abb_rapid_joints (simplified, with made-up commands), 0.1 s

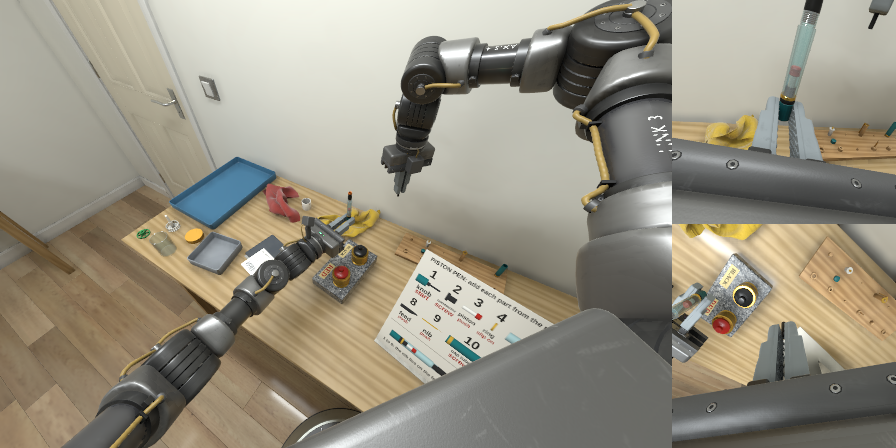R joints 114 40 -122 92 -73 17 -38, 558 -363 311, 0 0 -100, -4 -100 0, 4. L joints 39 -7 -60 55 -8 11 -152, 598 -237 194, 43 -90 0, -90 -43 0, 12. Torso joints 875. Base. Head -20 48. Camera 124 -27 749, 63 -23 -74, -34 -94 0
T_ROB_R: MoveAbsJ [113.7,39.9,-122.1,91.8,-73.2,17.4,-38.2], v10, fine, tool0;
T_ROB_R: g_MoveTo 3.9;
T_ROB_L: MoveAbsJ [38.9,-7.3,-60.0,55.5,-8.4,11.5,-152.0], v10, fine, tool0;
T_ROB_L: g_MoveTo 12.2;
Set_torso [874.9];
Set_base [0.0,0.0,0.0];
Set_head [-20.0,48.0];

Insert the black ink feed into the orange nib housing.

T_ROB_R: MoveAbsJ [114.9,35.3,-121.0,90.3,-74.0,20.0,-43.7], v300, fine, tool0;
T_ROB_R: g_MoveTo 0.0;
T_ROB_L: MoveAbsJ [38.9,-7.3,-60.0,55.4,-8.4,11.5,-152.0], v10, fine, tool0;
T_ROB_L: g_MoveTo 0.3;
Set_base [0.1,0.0,0.0];
